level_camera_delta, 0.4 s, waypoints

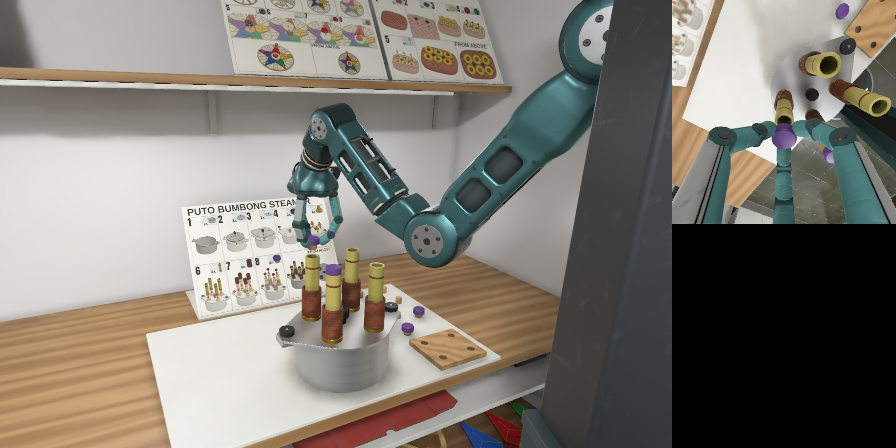R -41 287 868, 0 100 0, 53 0 -85, 23, tips 0 -19 151, 17 10 152, -18 10 152. Base. Camera 573, 1 28 96, 100 -2 0

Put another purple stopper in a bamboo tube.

R500513500500500500485t500512494i484491492m516490491 B500500500
